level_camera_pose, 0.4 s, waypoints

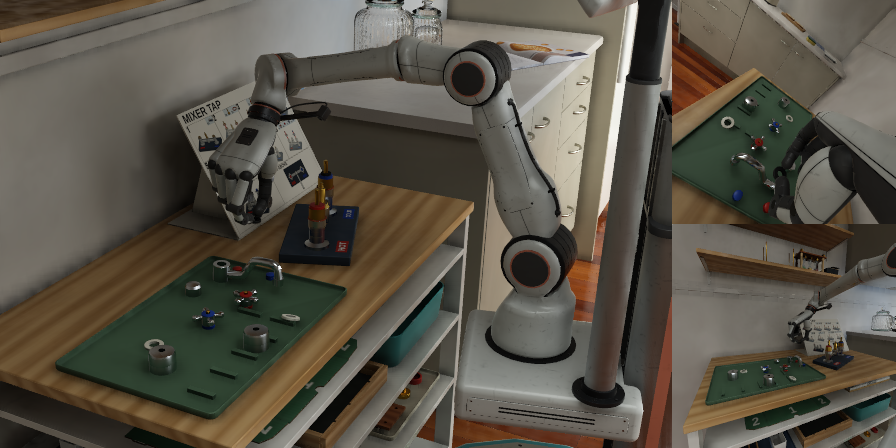R -155 724 1680, -1 100 0, -47 -1 -88, 4, tips 24 48 155, 25 84 157, 9 62 95, -14 59 84, -31 58 76. Base. Camera 857, 1 40 92, 100 -1 0
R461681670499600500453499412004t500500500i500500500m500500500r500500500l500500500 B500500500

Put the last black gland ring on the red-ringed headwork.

R476672686500600500452500412000t501504498i501496498m500501498r500501498l500501499
